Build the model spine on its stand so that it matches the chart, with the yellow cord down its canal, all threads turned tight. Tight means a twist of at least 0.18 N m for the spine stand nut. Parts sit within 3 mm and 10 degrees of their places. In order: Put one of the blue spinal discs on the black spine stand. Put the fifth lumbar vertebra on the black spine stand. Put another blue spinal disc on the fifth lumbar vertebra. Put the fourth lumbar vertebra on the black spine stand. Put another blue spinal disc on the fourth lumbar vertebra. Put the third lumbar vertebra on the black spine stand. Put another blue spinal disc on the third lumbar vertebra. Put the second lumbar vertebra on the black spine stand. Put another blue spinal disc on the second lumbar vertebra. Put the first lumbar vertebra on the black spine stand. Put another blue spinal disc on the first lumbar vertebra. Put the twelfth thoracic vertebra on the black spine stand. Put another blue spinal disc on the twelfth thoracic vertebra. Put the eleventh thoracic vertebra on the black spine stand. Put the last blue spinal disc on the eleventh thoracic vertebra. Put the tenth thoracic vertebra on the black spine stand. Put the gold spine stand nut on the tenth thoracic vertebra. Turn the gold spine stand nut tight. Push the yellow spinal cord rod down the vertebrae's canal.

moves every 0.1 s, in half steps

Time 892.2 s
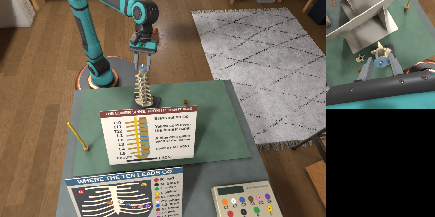C557 R487667406493590457402501518040

R501510502498500501500
R499502503
hold
hold
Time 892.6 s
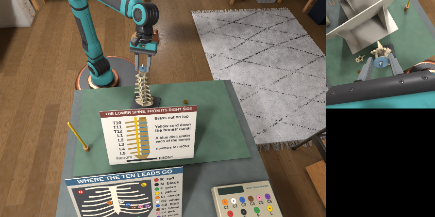C557 R487668406493590457402501518040

R499498503500500500514
hold
hold
hold
R501496506
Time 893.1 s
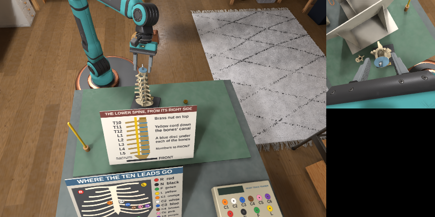C557 R487669405493590457402500518054

R501492513
R504486523
R506478537
R509472549
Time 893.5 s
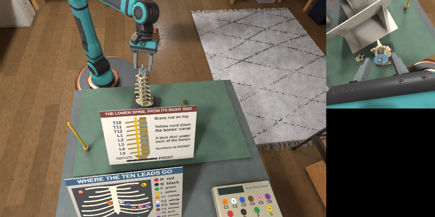C557 R487667408493590457402501518054

R511474550500502500500
R515484544500506500500
R529508531500518500500
R544536520500532500500
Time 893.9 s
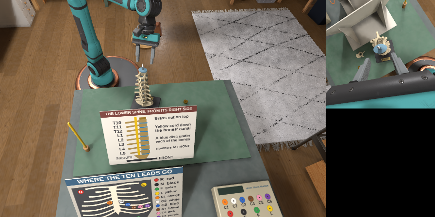C557 R490664415491590457402501521054

R565570503502548499500
R581598490502558499500
R589614478502564499500
R592624470502564499500
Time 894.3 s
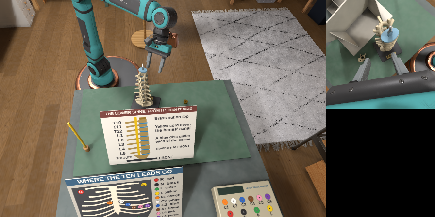C557 R499676414481590461410501545054

R589624460502562499500
R589626453502558499500
R589624449502556499500
R590624446501556497500
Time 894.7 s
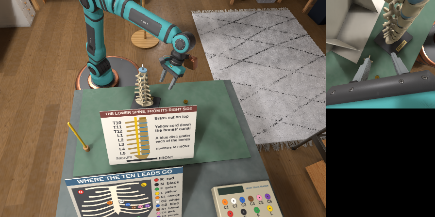C557 R516699407468591472434500576054

R589622444501556497500
R585620446501556497500
R579614451499552498500
R567604459500546500500
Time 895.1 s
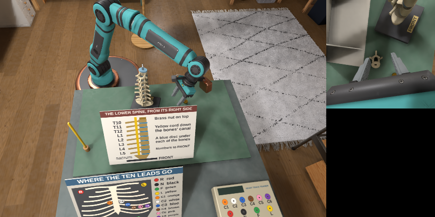C557 R531719398462591484462500592054

R552590470500536500500
R537574481500526500500
R522556490499516498500
R512536497
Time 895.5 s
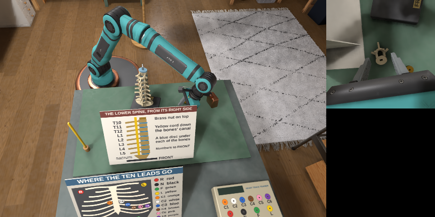C557 R538732393460591491479500598054

R504520500
hold
hold
hold
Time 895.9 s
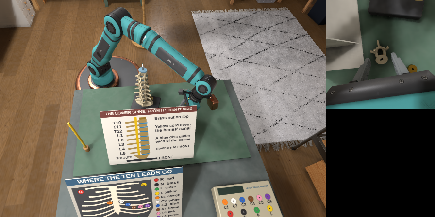C557 R538735393460591492480500598054

hold
R499508503
R499522503500498500500
R499538503
R501544502
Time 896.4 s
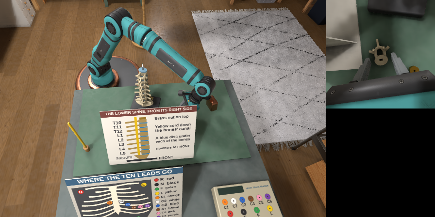C557 R538739393460591491479500598054

R501540502
R501528502
R499516503
hold
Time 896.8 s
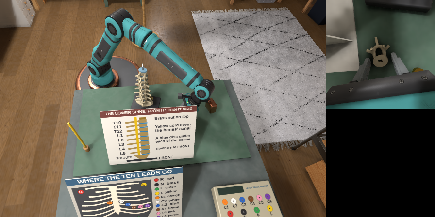C557 R539744393460591491479500598054

hold
hold
R501496502500500500479
hold
hold
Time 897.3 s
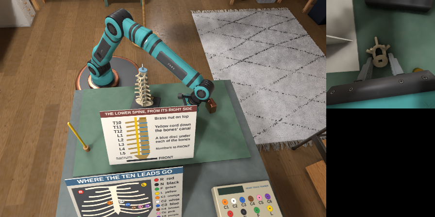C557 R539744393460591491479500598037

R499498503
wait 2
R499496503
R499488503
R498476501500498500500
R496450500500494500500
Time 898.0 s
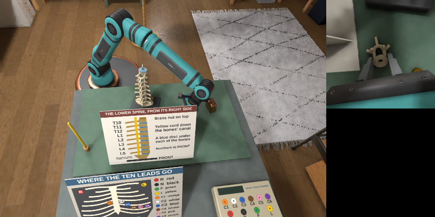C557 R538743393460591491479500598037

R491424500500490500500
R479392498500478500500
R468368497500466500500
R458352495500452500500
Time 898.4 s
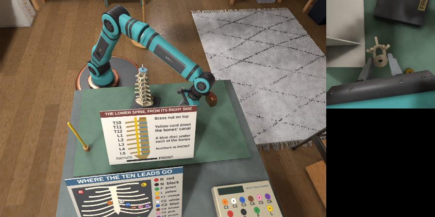C557 R537732392461591489472500596037

R451348494498444501500
R447350493498438501500
R442350493498436501500
R441350496500434500500
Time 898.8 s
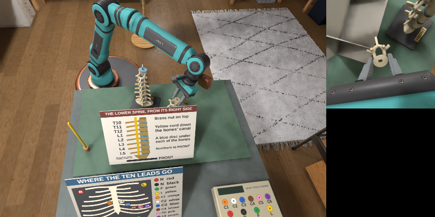C557 R529708391467592477443500582037

R440350499500434500500
R437352502500436500500
R433354508498438501500
R429360519498442501500
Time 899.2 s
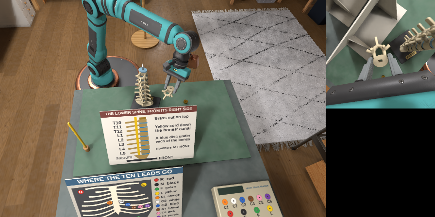C557 R518681390479592466415500552037

R421366529498448501500
R412382542500458500500
R403398553500468500500
R405424561500478500500
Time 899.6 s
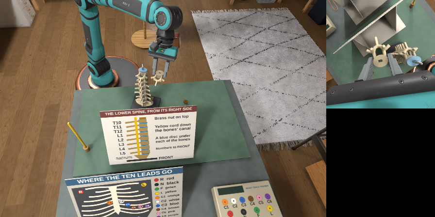C557 R504662396489592461404500528037

R407446562500486500500
R420470556500490500500
R435486547
R454500534
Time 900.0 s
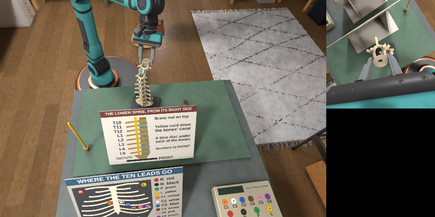C557 R490655404492592461402500520037

R472504521
R486506513
hold
hold
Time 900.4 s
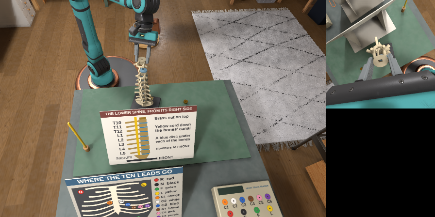C557 R487656407492592461402500520037

hold
R499498503
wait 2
R501500502504500500500
R503504501
R503510501
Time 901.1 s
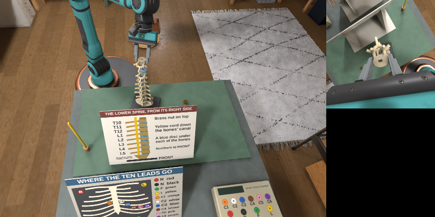C557 R487656407492592462402500520037

R501514502502500499500
R499516503
R499520503
R499524503
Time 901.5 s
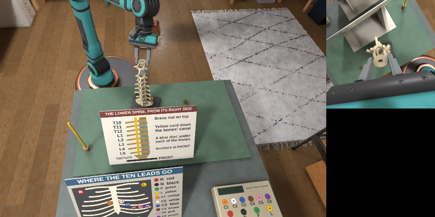C557 R487659407492593463402500520037

R499528503
R499530503496500500500
R499528503
R501522502
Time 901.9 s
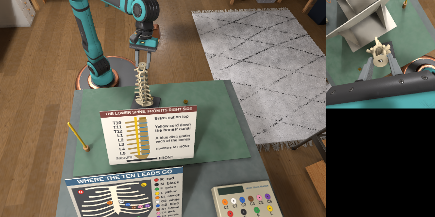C557 R487664407492592462402500520037

R502514504498500501500
R502506504498500501500
hold
hold
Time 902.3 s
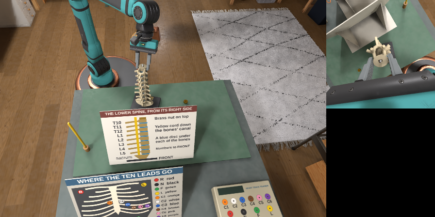C557 R487666407492592461402500520037

hold
R499498503500500500514
hold
hold
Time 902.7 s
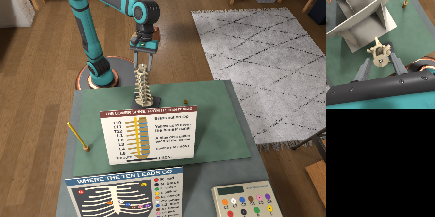C557 R487666407492592461402500520051

hold
R500496504
R501492513
R504486523
R508478538
R511472548
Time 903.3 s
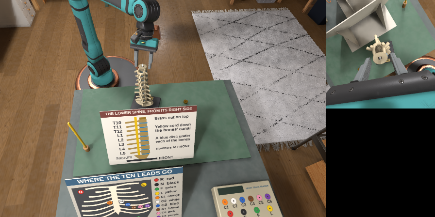C557 R488665409492592461402500520051

R513474549
R514482542
R529508531
R547536521
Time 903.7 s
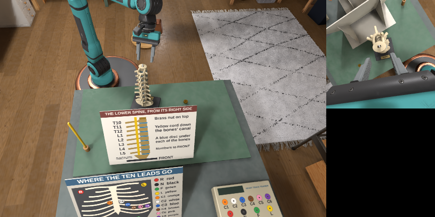C557 R490662416492592461402500520051

R568574511498498501500
R587600507
R596618505497496499500
R604626501497496499500
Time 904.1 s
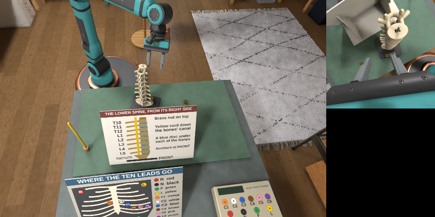C557 R503677417492591460402500520051

R604628501497494499500
R606630501497494499500
R606630501497494499500
R607628500497494499500
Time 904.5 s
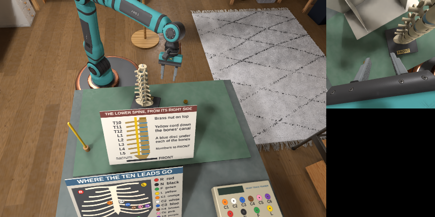C557 R520698417493591458401500517051

R607628498498494501500
R606624496500492500500
R597616496499494498500
R583606495499494498500
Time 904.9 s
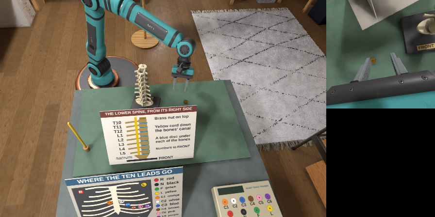C557 R537719416494590457401499514051

R565590497
R545576497
R528556498
R513538501
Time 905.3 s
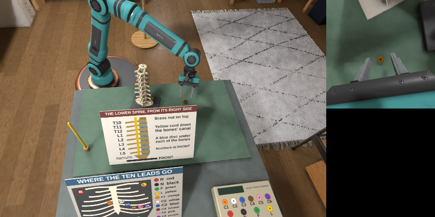C557 R546733415494590457401500512051

hold
hold
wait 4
R500498500
hold
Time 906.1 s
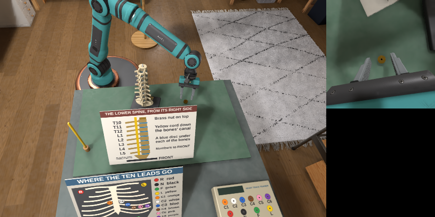C557 R547735415495590457401500512051

hold
R500510500498498501491
R499524498
R499542498
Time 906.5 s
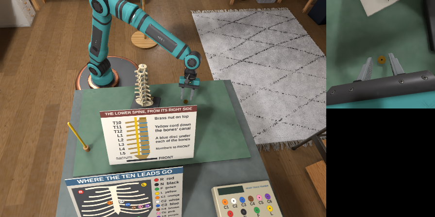C557 R547737415495590457401500511042

R499550498500500500500
R498544501
R499532503
hold
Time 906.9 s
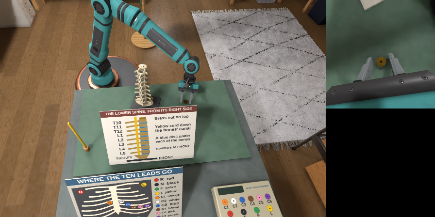C557 R547744414495590457401500511042

R499504503
hold
hold
R499498503500500500478
hold
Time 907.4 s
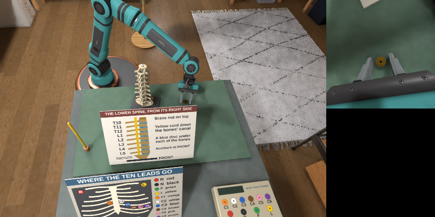C557 R547745414495590457401500511042

hold
hold
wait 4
R500492500
R498480501
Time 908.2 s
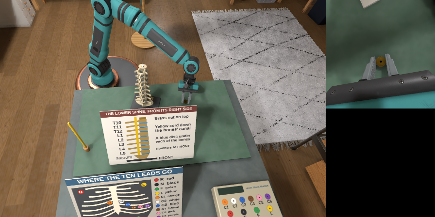C557 R547745414495590457401500511025

R496456500
R489426500
R476394500499502498500
R458368499500504500500
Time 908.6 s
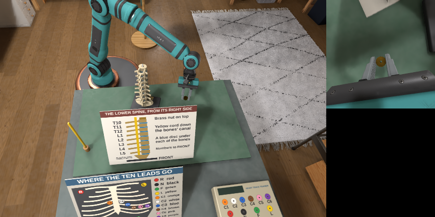C557 R546736414495590457401500511025

R440350499500506500500
R429342499500506500500
R423342500500506500500
R419344501498506501500
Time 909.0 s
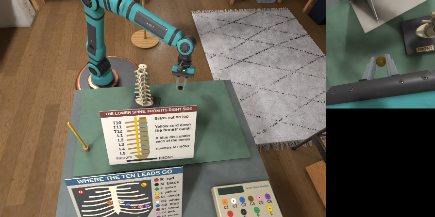C557 R534708414494590457401501515025

R416346503
R414346504498506501500
R411346503
R409348504
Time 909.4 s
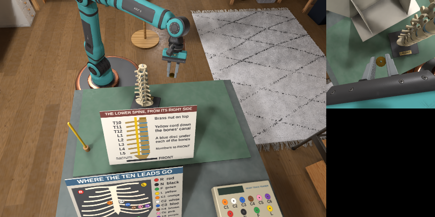C557 R520684414493590457401501517025

R404354497
R397360491
R391380483
R388402476501502502500
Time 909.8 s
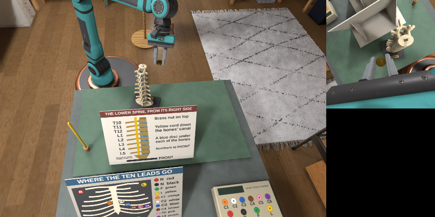C557 R504662412493590457401501517025

R395432473
R408458471
R428482476498502501500
R451498483
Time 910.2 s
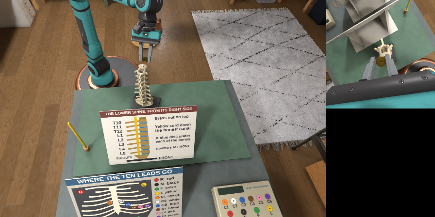C557 R489656407492590458402500518025

R472504491
hold
R496500502
hold
hold
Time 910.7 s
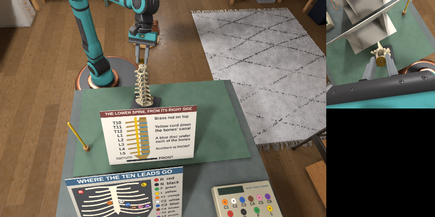C557 R487656406492590457402500518025

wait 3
R500498504
hold
hold
R502500504
R502504504
R503508503
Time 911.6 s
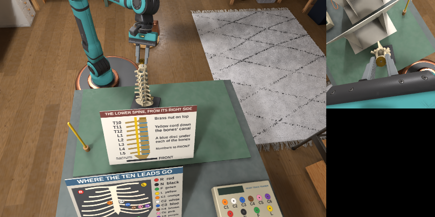C557 R487657406492590457402500518025

R501512502
R499514503
R499514503
R500512504
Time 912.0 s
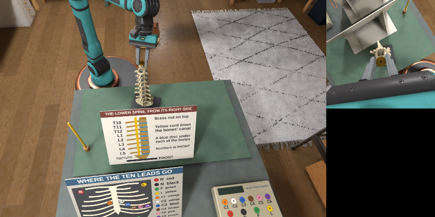C557 R487660406492590457402500518025

R500510504
hold
R499502503
hold
hold
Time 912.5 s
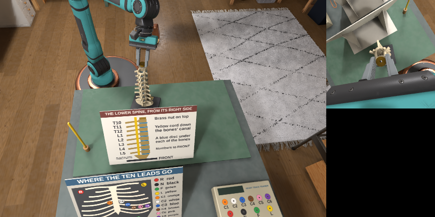C557 R487661406492590457402500518025

R500498504500500500511
hold
hold
R499498503
R499498503504500500500
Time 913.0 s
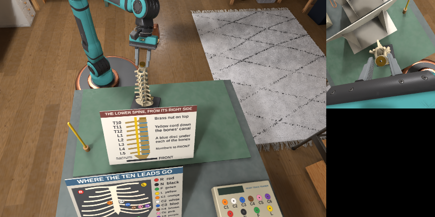C557 R487661406492590457402500518036

R500498504513500499500
R501498506526500495500
R501498506544500491500
R500496509554500489500
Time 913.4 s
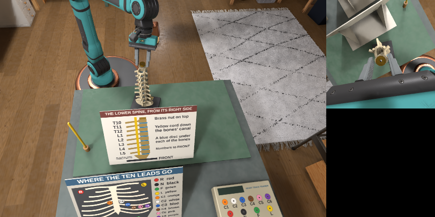C557 R487661407494595468402500518036

R500496509556500488500
R500496509546500490500
R499494507534500493500
R501496506521500497500
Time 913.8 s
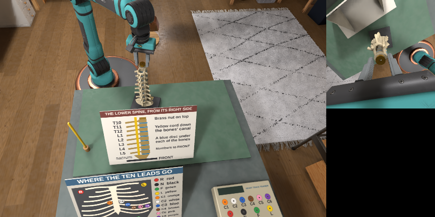C557 R487661407499600496402500518036

hold
R500498504
hold
hold
R499498503500516500483
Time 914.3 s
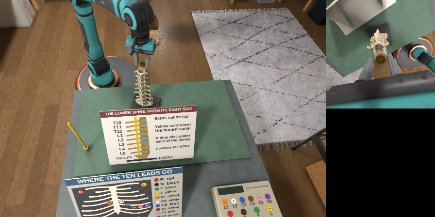C557 R487661408500600500402500518036

R499498503500536500500
R499498503500572500500
R499498503500604500500
R499498503500628500500
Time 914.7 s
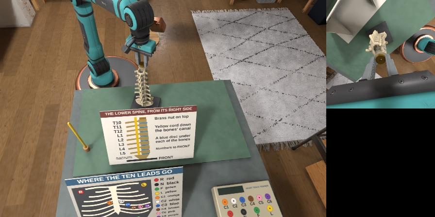C557 R487661408500600500412500548025

R499498503500638500500
R499498503499640498500
R499498503497640499500
R499498503498640501500
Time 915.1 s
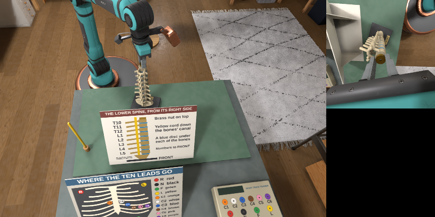C557 R487661408500600501462499593025

R499498503498640501500
R499498503498640501500
R499498503498640501500
R499498503498640501500
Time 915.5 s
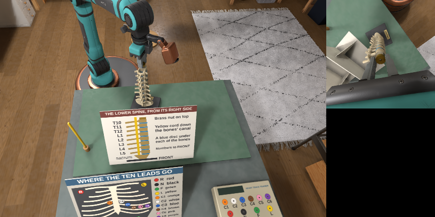C557 R487661408500600501549499587025

R499498503498640501500
R499498503498640501500
R499498503498640501500
R499498503499640503500
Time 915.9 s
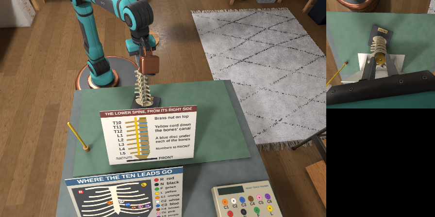C557 R487661408501600500596499527025

R499498503499638503500
R499498503501638502500
R499498503501640502500
R499498503501640502500
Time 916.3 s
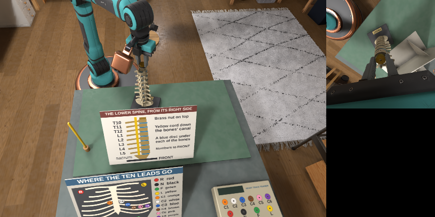C557 R487661408501600500587500451025

R499498503501640502500
R499498503501640502500
R499498503501640502500
R499498503501640502500
